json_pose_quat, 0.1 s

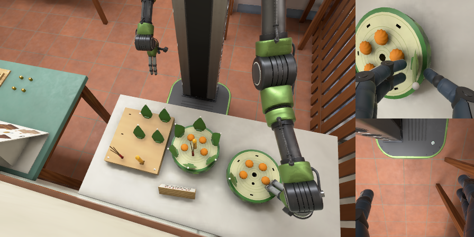R 33 -225 742, -1 0 -100, 100 10 -1, 126, tips 0 -75 146, 12 74 147, -12 74 147. L 616 429 879, -31 -22 -92, 49 79 -36, 26, tips 0 22 145, 12 -21 146, -12 -21 146. Base. Camera 774 187 1713, -39 -19 -90, -25 96 -9
{"right": {"position": [0.033, -0.225, 0.742], "rotation": [0.003, -0.671, -0.741, 0.004], "gripper": 0.126, "thumb": [0.000, -0.075, 0.146], "index": [0.012, 0.074, 0.147], "middle": [-0.012, 0.074, 0.147]}, "left": {"position": [0.616, 0.429, 0.879], "rotation": [0.121, -0.280, -0.940, 0.156], "gripper": 0.026, "thumb": [0.000, 0.022, 0.145], "index": [0.012, -0.021, 0.146], "middle": [-0.012, -0.021, 0.146]}, "base": [0.000, 0.000, 0.000]}

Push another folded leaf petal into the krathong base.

{"right": {"position": [0.034, -0.225, 0.742]}, "left": {"position": [0.629, 0.432, 0.911], "rotation": [0.118, -0.283, -0.940, 0.152], "thumb": [0.000, 0.023, 0.145]}}
